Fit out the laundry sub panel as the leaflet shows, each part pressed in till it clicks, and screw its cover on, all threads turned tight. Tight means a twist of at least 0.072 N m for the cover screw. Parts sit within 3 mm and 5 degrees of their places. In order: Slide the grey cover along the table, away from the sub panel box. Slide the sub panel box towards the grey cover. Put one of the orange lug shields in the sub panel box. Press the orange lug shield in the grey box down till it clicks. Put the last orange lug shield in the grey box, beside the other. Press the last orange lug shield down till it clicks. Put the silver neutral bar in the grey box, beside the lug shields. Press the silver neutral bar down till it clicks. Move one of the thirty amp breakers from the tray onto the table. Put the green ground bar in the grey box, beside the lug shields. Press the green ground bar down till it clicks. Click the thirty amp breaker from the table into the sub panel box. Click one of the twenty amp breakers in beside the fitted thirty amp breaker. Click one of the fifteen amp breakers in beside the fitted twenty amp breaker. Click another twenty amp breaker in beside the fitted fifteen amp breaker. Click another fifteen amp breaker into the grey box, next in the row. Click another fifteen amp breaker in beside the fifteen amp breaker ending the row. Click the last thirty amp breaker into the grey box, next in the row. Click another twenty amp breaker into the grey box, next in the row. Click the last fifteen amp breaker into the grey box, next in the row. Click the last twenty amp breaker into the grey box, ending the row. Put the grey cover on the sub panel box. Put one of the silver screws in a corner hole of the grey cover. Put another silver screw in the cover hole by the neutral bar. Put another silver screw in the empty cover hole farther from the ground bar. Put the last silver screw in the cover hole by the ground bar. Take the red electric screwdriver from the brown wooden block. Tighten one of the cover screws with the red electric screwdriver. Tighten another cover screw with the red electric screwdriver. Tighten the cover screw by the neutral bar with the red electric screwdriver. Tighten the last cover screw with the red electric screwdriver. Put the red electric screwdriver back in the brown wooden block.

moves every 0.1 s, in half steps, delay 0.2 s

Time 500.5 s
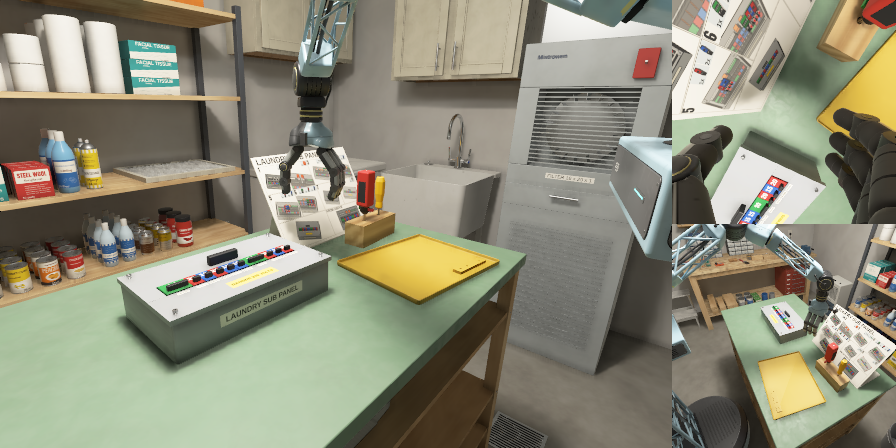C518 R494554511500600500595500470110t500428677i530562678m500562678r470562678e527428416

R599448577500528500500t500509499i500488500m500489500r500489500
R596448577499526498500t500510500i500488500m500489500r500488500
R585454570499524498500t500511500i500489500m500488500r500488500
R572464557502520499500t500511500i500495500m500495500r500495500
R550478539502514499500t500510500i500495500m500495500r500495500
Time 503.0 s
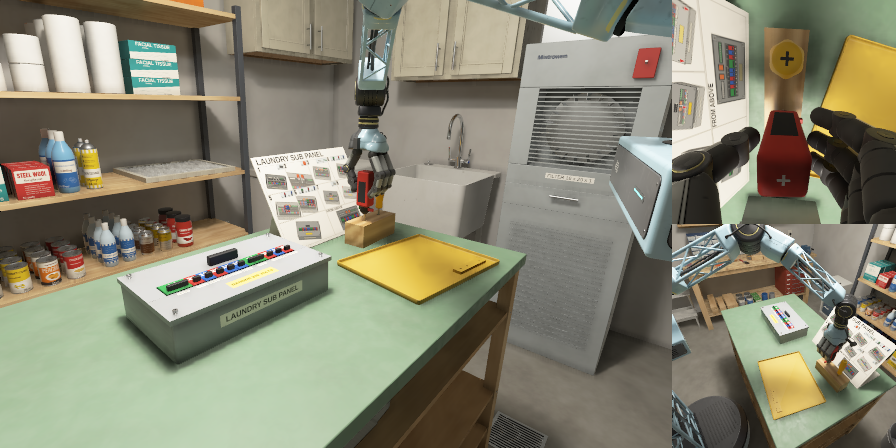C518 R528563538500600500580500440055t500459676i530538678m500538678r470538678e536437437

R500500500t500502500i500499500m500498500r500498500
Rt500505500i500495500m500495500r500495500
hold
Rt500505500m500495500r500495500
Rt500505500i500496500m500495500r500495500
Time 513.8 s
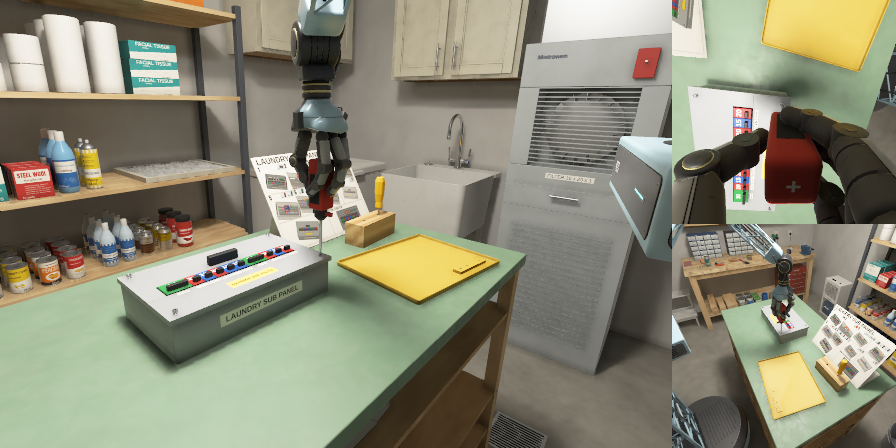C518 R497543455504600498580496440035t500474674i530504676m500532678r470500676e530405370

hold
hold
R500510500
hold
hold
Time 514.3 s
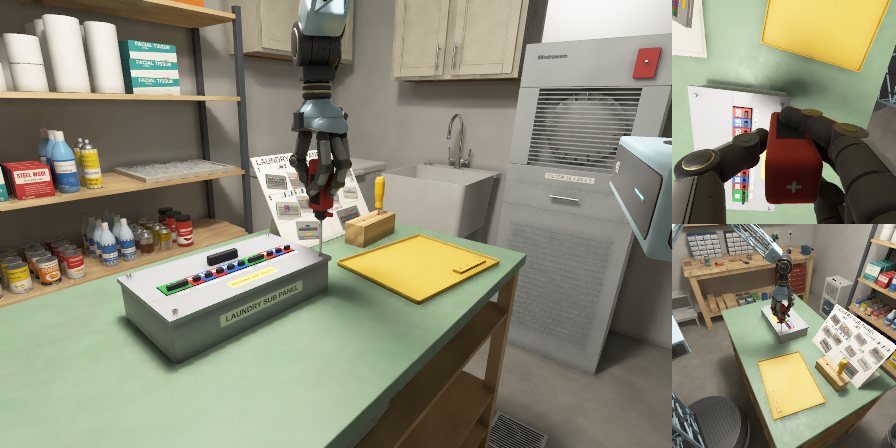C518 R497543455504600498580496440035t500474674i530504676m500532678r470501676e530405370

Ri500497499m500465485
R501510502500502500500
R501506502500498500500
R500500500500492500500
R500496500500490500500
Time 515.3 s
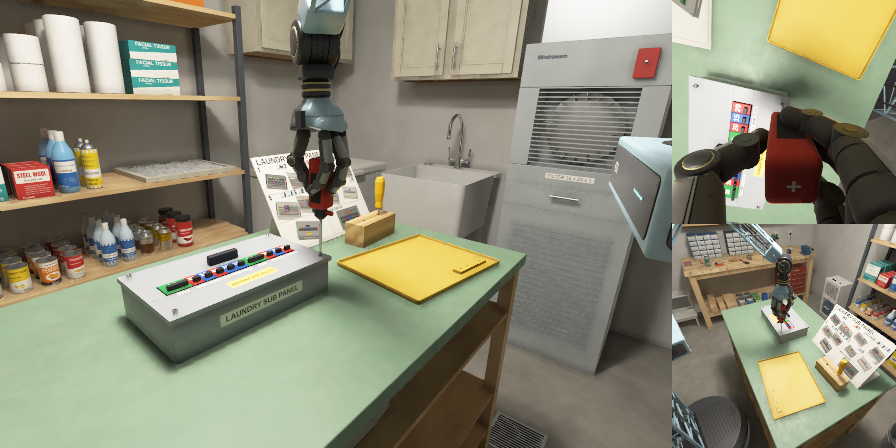C518 R497541454504600498586496449035t500474674i530504677m500532678r470500677e532403371

hold
R501494502
hold
hold
hold
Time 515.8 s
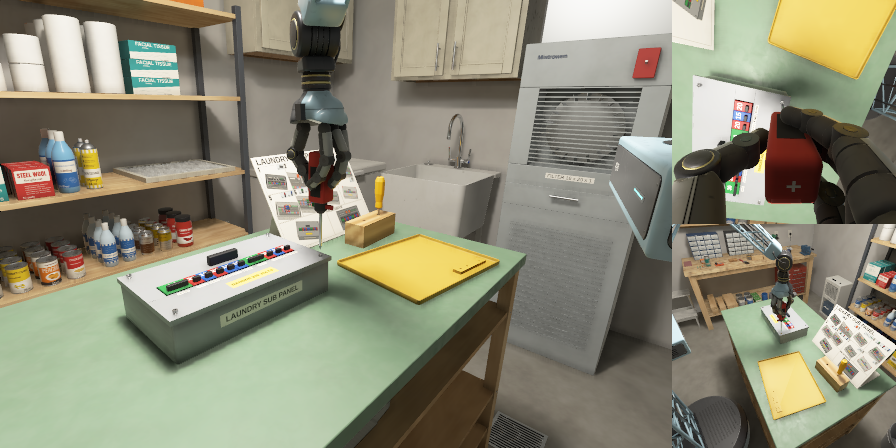C518 R497539455504600498586496448035t500474674i530504677m500532678r470500677e533402370

R491494489500498500500
R480490475500494500500
R462488453500490500500
R448490436502486499500
R433492421502482499500e494508445
R424494410500480500500e495510443
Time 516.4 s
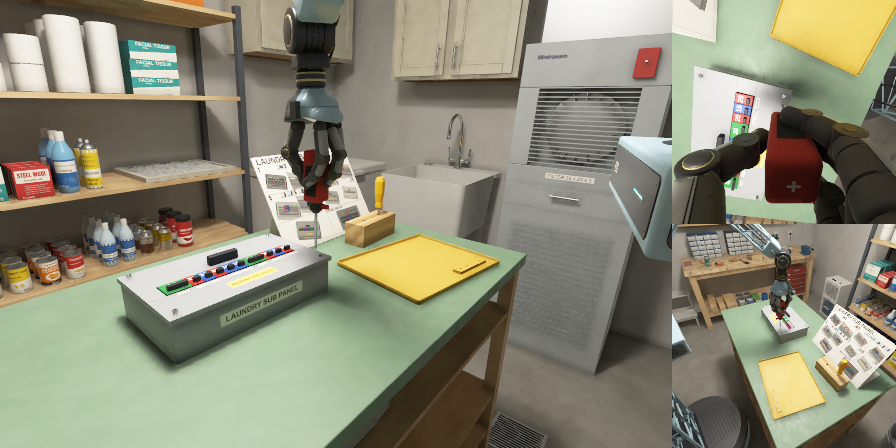C518 R492538448504600498588496453035t500474674i530504677m500532678r470500677e533401365

R419494403498478501500
R419496403500478500500
R417494405500478500500
R418496402500478500500
R419496403498478501500
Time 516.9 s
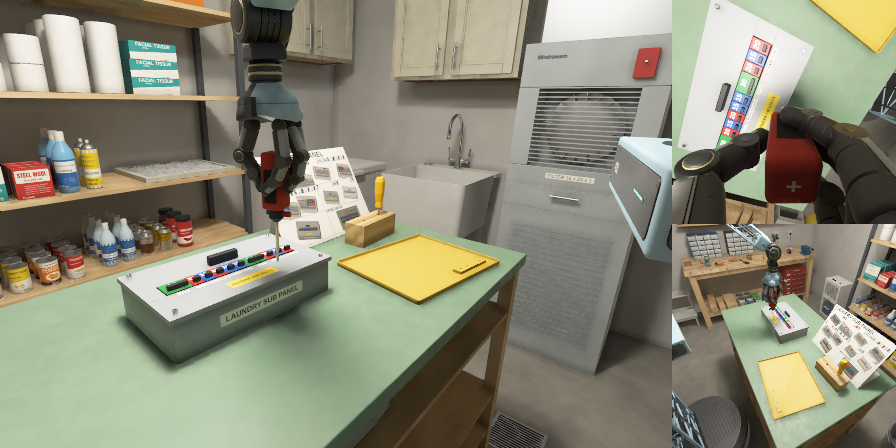C518 R473537426505600500595495469035t500474674i530504677m500532678r470500676e532404351

R419496403498478501500
R419494403498478501500
R420494405500478500500
R430494417500482500500
R445496436498486501500
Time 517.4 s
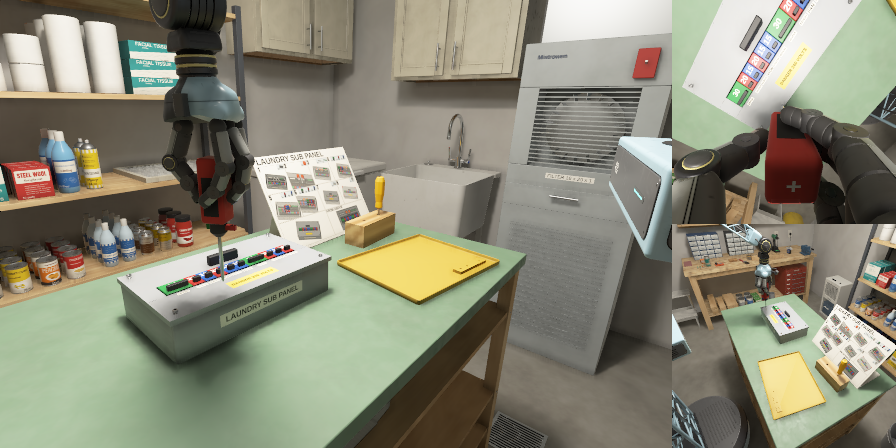C518 R450536399505600501599495490035t500474674i530504677m500532678r470500676e529410341

R463498458498490501500
R477496475498494501500
R490498488
hold
R503498500
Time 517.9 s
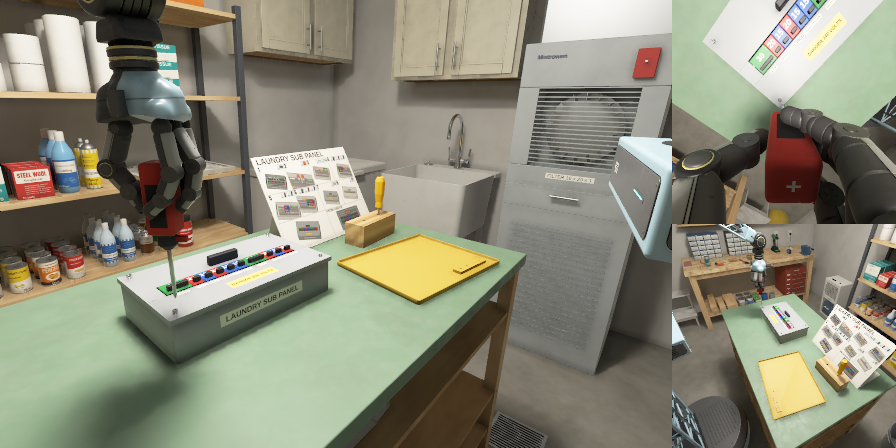C518 R440535388505600501600495498035t500474674i530504677m500532678r470500676e527414338

hold
hold
R499508506
R497516513e489514499
R499520514
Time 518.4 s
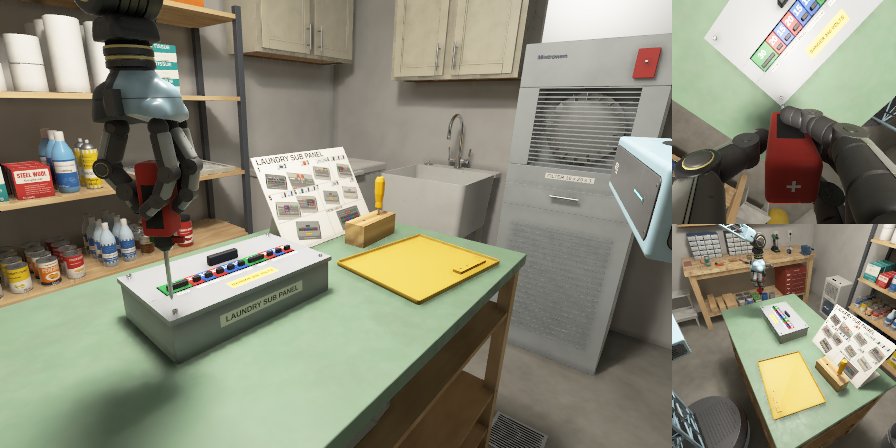C518 R440535388505600500600495498035t500474674i530504677m500532678r470500676e527414338

R499518508
R501514504
R501510502
R500510500
R502510499
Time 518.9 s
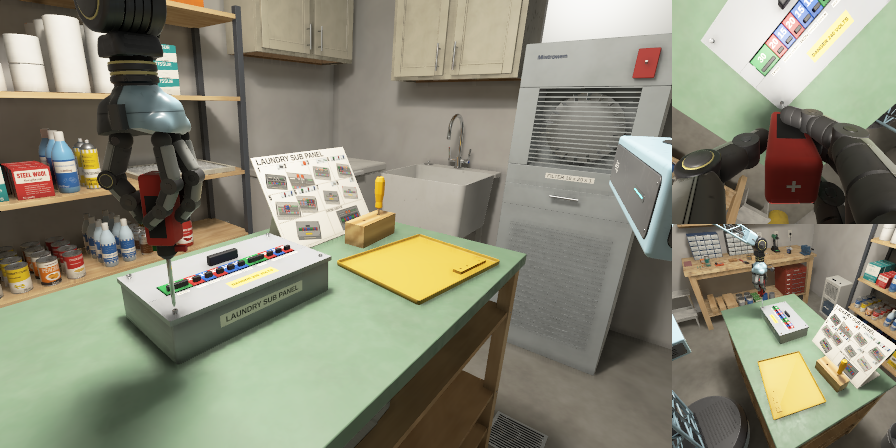C518 R440541390505600500600495498035t500474674i530504677m500532678r470500676e525417338

R501512502
R501512502t500527489m500466486r500499500
R500514500
hold
hold
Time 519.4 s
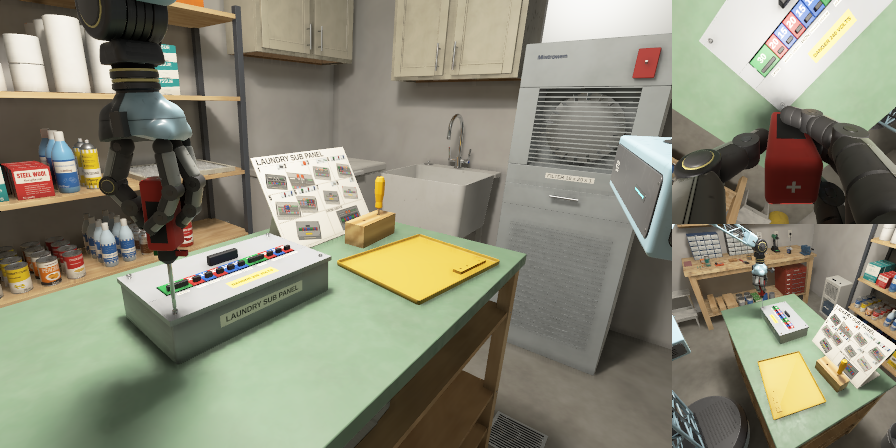C518 R440542390505600501600496498035t500474674i530504677m500532677r470500677e524418338

hold
hold
R503512500
R503510500
hold
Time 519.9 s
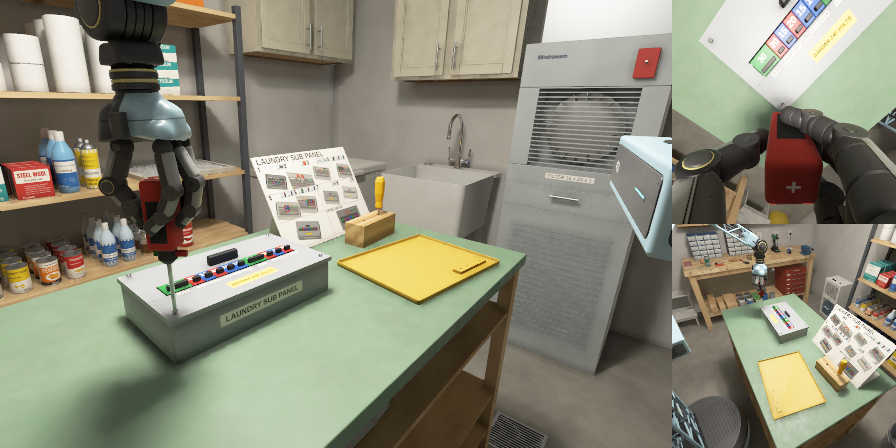C518 R440542390505600501600495498035t500474674i530504677m500532677r470500677e524418338

hold
R502510499
hold
hold
R500510500
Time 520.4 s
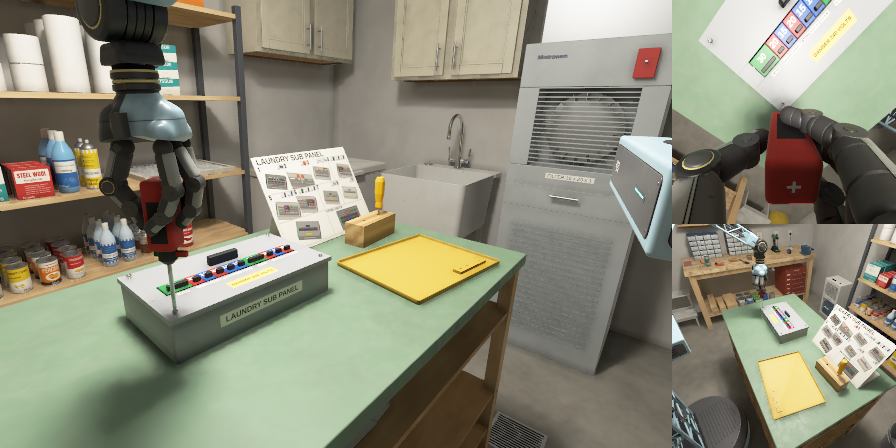C518 R440542390505600500600495498035t500474674i530504677m500532677r470500677e524418338

hold
hold
R503510500
hold
hold
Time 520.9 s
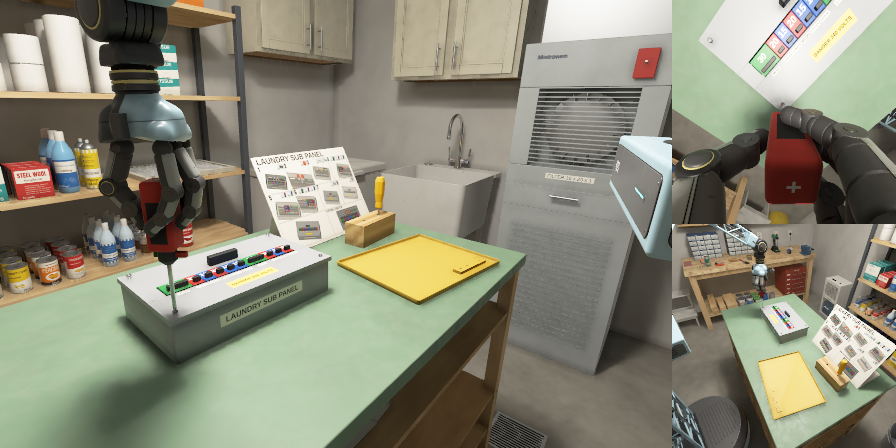C518 R440543390505600501600495498035t500474674i530504677m500532677r470500677e524418338

R500510500
hold
hold
R503510500
hold
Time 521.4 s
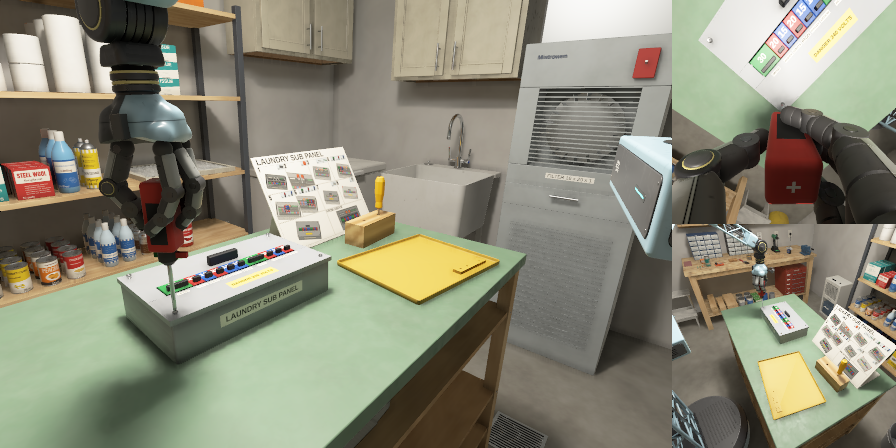C518 R440543390505600501600495498035t500474674i530504677m500532677r470500677e524418338

hold
R500510500
hold
hold
hold
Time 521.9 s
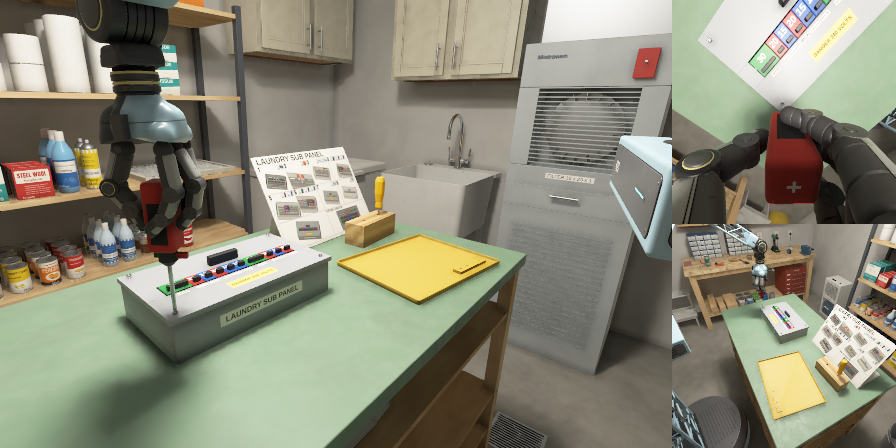C518 R440543390504600500600496498035t500474674i530504677m500532677r470500677e524418338

R503510500
hold
hold
R500510500
R500510500
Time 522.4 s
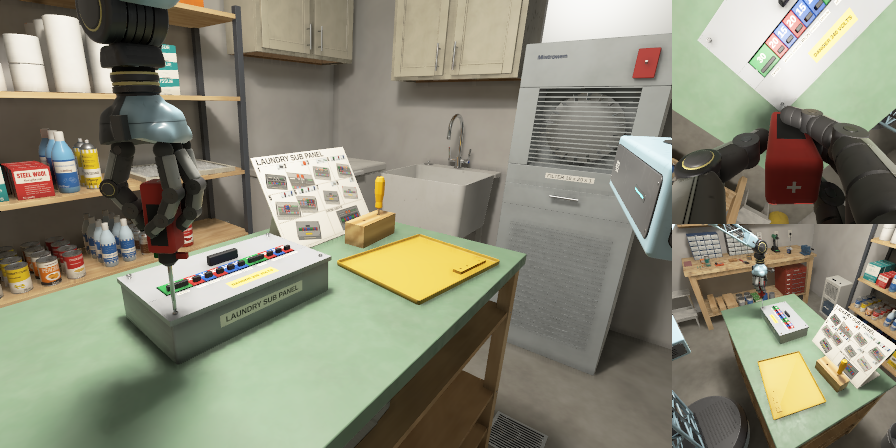C518 R440543390504600500600496498035t500474674i530504677m500532677r470500677e524418338

R501510502502500499500
hold
hold
hold
hold
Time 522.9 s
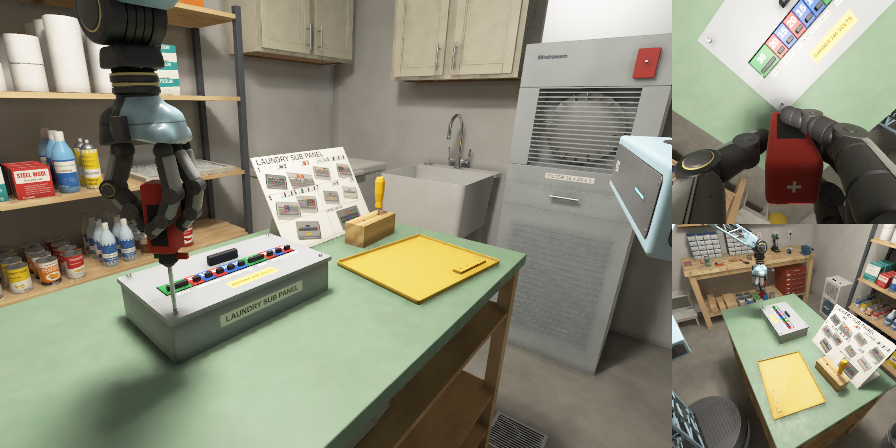C518 R440543390505600501600495499035t500474674i530504677m500532677r470501677e524418338

hold
R500508500500502500500t500526490i500497500r500498499
hold
hold
R501506502500498500500
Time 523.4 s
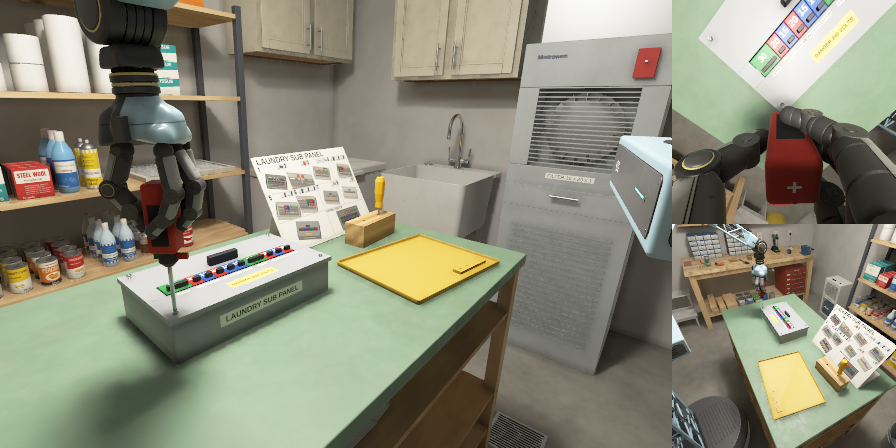C518 R440543390504600501600496500035t500474674i530504677m500532677r470501677e524418338

R501502502500492500500
R501498502500490500500
R500494500500490500500
R502488499
R503484500
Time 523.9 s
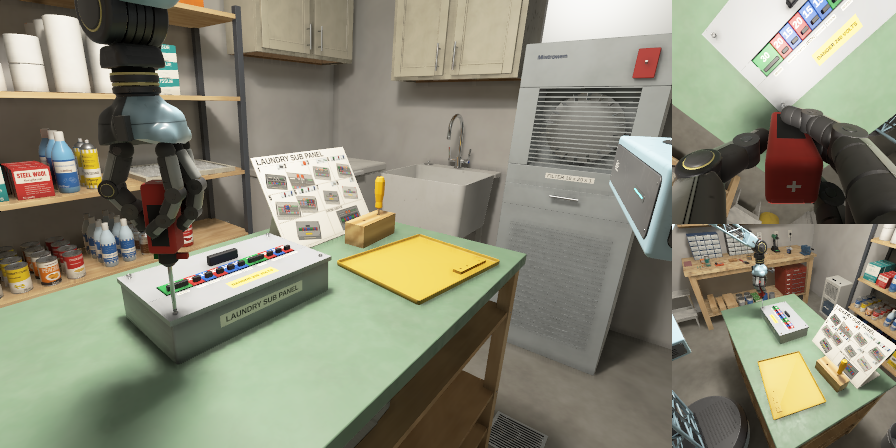C518 R440543390504600501600496507035t500474674i530505678m500532677r470500677e525417339

R501480502500500497500i500495498
R498482501
R498488501
R503494500
hold
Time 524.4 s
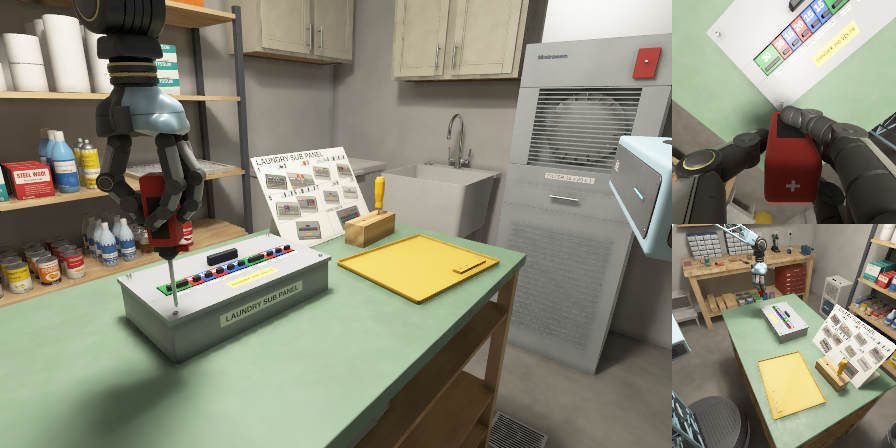C518 R440540390505600502599495509035t500474674i530505678m500532677r470500677e525416339

hold
hold
R489494509
R477488519
R458488537
R442490549
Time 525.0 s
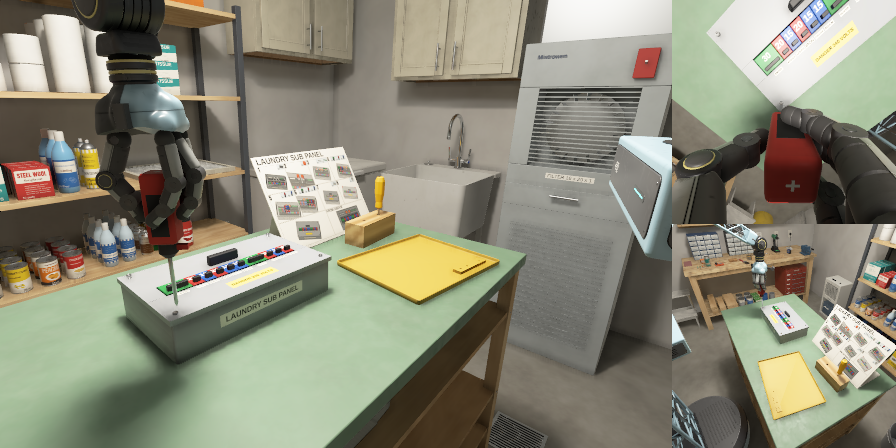C518 R439539391505600502599495509035t500474674i530505678m500532677r470500677e524417340

R424490565
R413492571
R411494575
R416494571500498503500
R425494563
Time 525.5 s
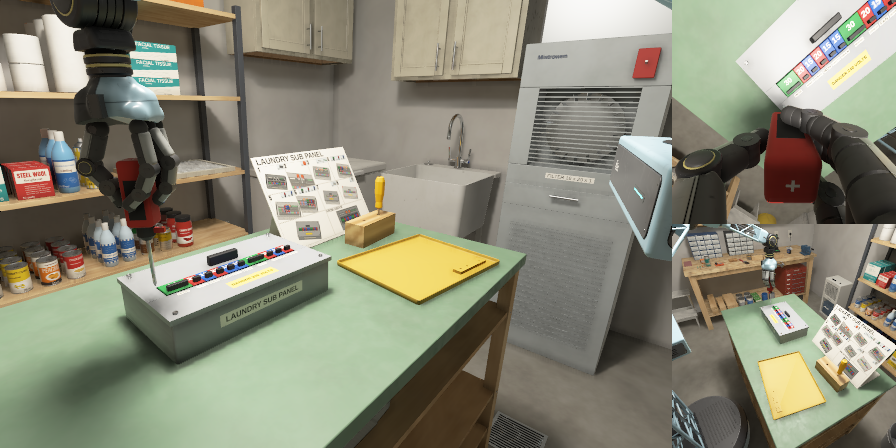C518 R422537405506600502599494508035t500474674i530505678m500532677r470500677e513432356

R436494555
R450496540
R467496526
R484496513
R495496504
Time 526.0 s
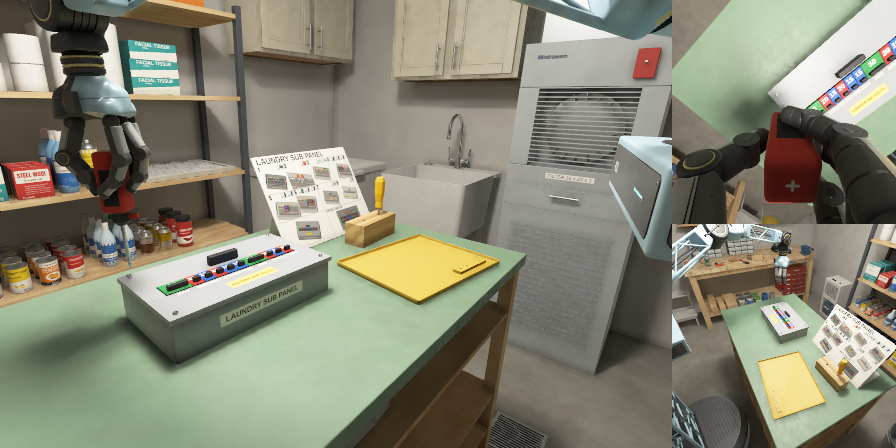C518 R405536419506600502599494509035t500474674i530505677m500532677r470500677e506450373

hold
hold
hold
R499506506500500503500
R500514510
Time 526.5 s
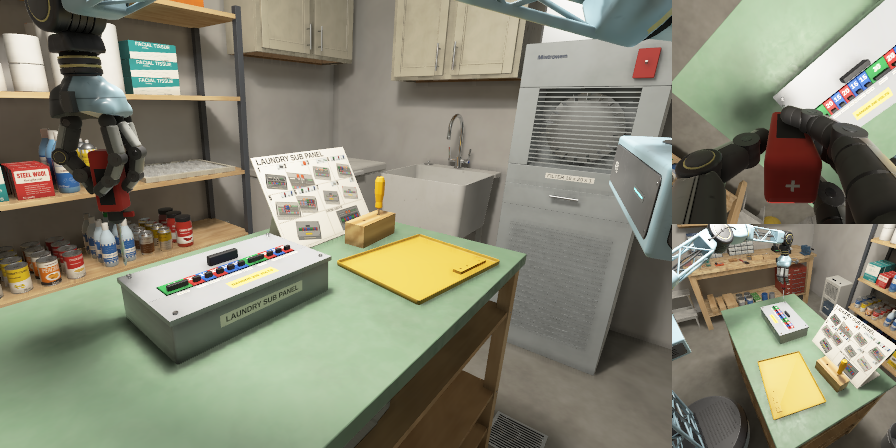C518 R404536420505600502599495509035t500474674i530505678m500532677r470500677e506451374

R502520512i500495497r500500499
R502518509501500502500
R501514504
R501510502
R502510499
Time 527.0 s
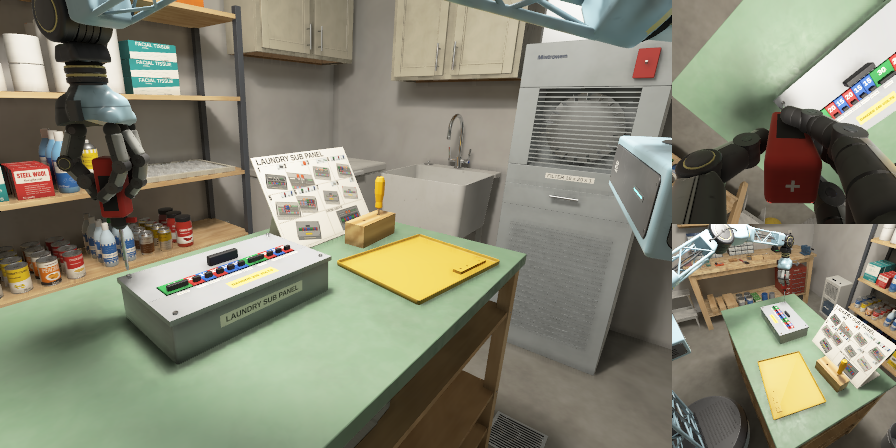C518 R404540422503600502600497509035t500474674i530505677m500532677r470500676e506451375

R502510499
R502512499
R501514502r500501501
hold
hold
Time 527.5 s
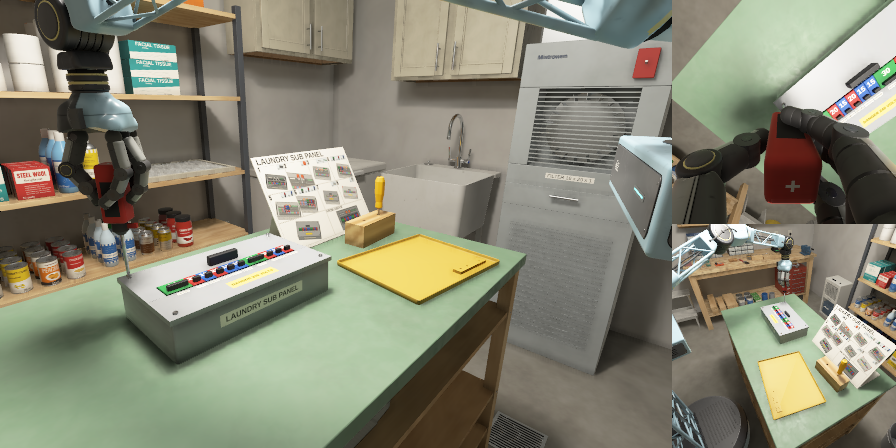C518 R404542422503600502600497509035t500474674i530504677m500532677r470500676e506452374

R500514500
hold
hold
hold
R501514502
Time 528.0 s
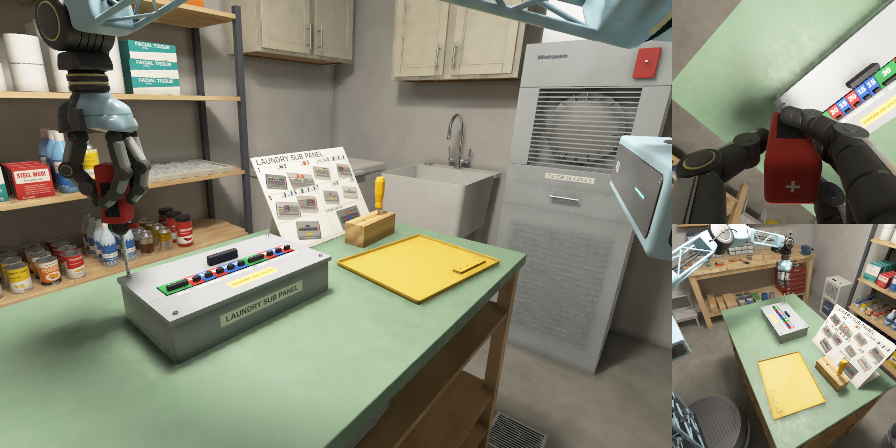C518 R404542422503600502599497509035t500474674i530504676m500532677r470500676e506452375

hold
hold
hold
hold
R501514502
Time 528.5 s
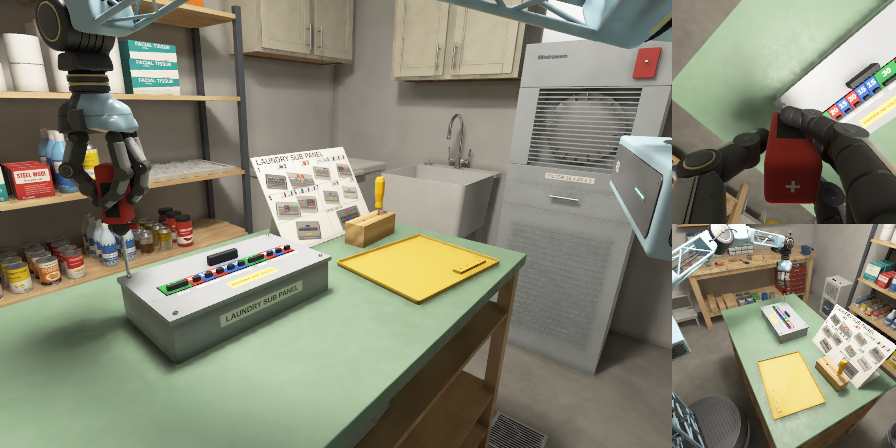C518 R404542422503600502600497509035t500474674i530505676m500532677r470500676e506452375

hold
hold
R500514500
hold
hold
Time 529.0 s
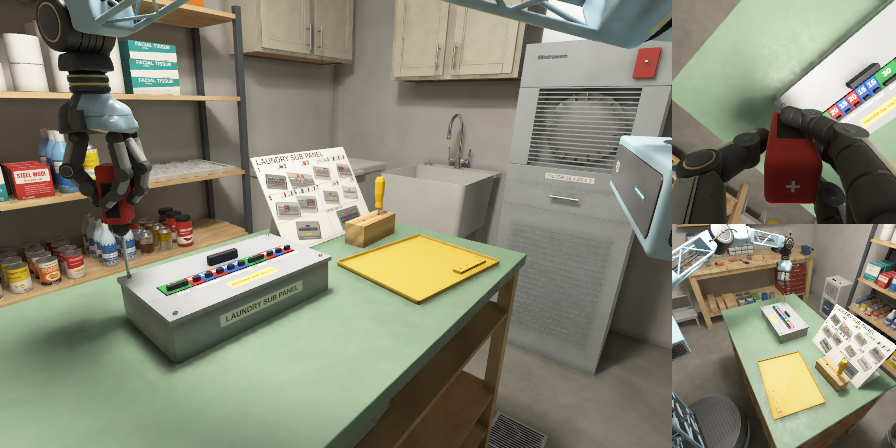C518 R404542422503600502600497509035t500474674i530505676m500532677r470500676e506452374

hold
R501514502
hold
hold
hold
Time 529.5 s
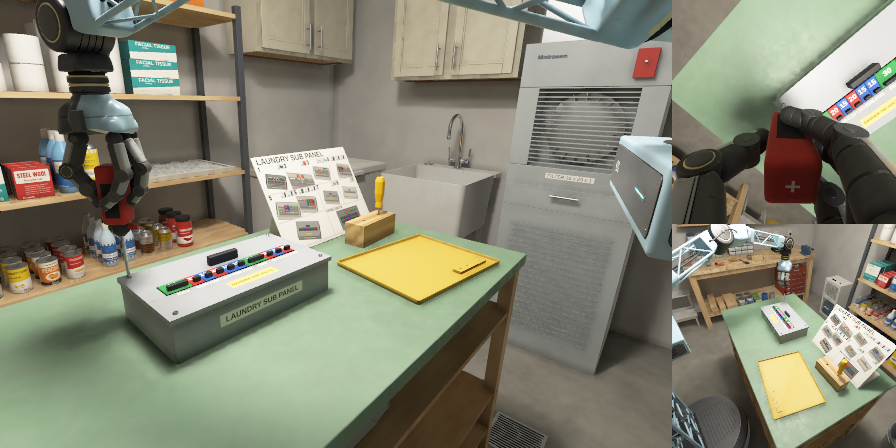C518 R404543422503600502600497509035t500474674i530505676m500532677r470500676e506452374

hold
R500514500
hold
hold
R501514502
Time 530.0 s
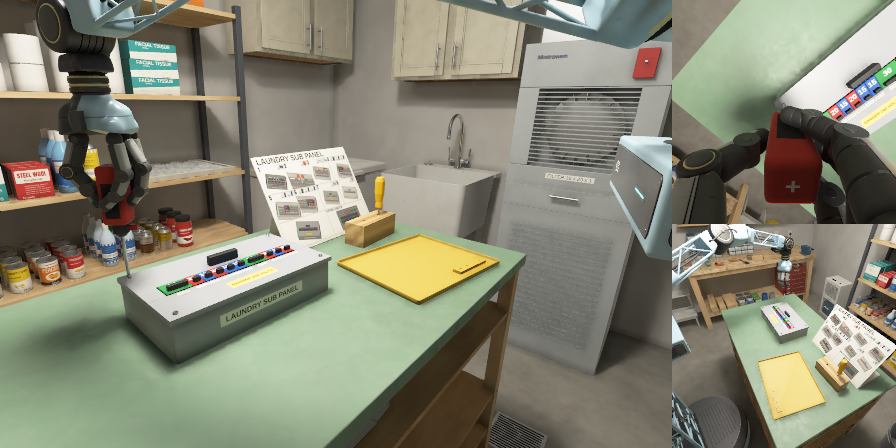C518 R404543422503600502600497509035t500474674i530504676m500532677r470500676e506452374

hold
hold
hold
hold
hold
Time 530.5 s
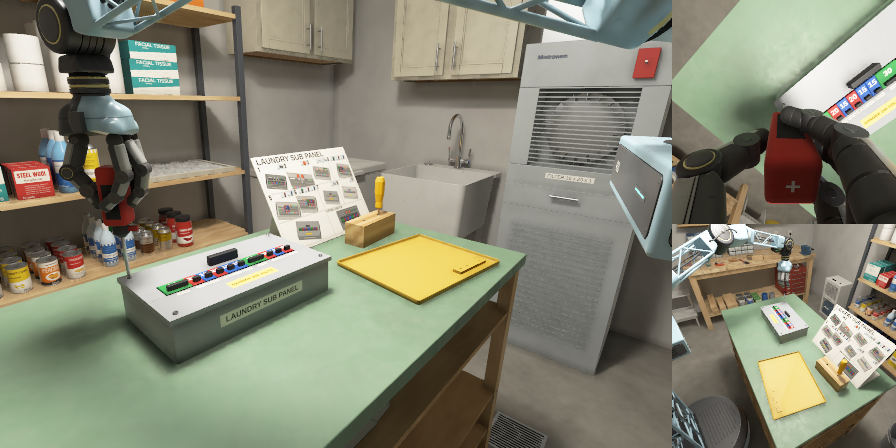C518 R404543422503600502599497510035t500474674i530504676m500532677r470500676e506453374

hold
hold
R501514502
Ri500496499
hold
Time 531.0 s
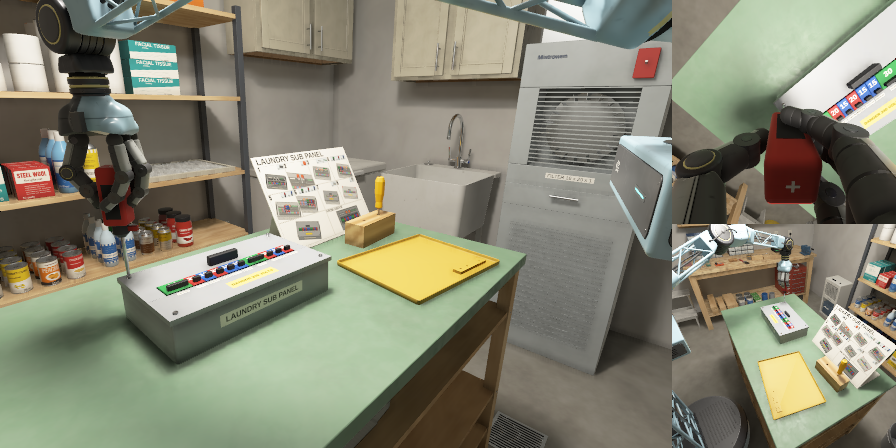C518 R404543422503600502599497510035t500474674i530504676m500532677r470501676e506452374

hold
hold
R501508502500500500500
R501502502500494500500
R501498502500490500500
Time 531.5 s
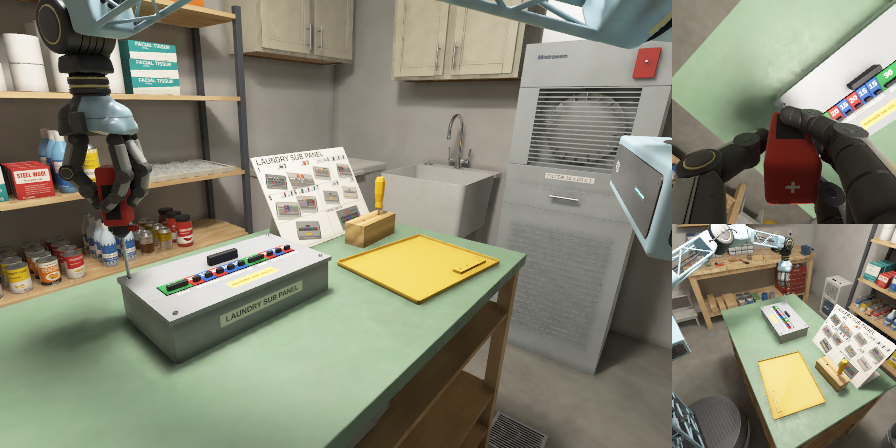C518 R404543422503600502599497512035t500474674i530504677m500532677r470501677e506452374

R501494502500488500500
R500490500
R500484500
R500480500
R500480500
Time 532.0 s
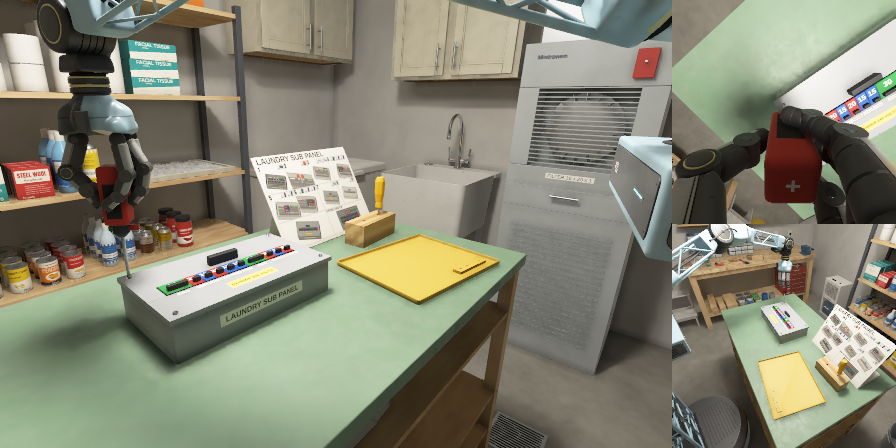C518 R404542422503600502598497519035t500474674i530505677m500532677r470500676e506451375

R500486500
hold
hold
hold
R510492510e499496493
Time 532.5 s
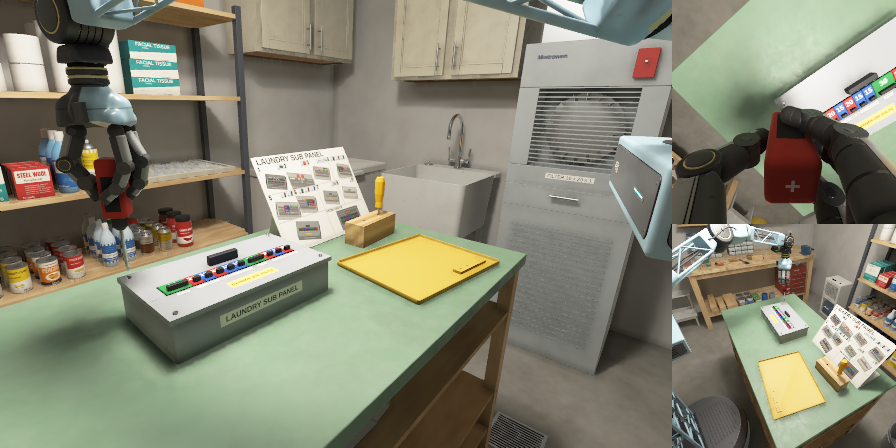C518 R404540422503600502598497519035t500474674i530505677m500532677r470500676e506450375

R522488524e505482493
R540486542e510464500
R552490558
R569492575
R577492585
R582492591
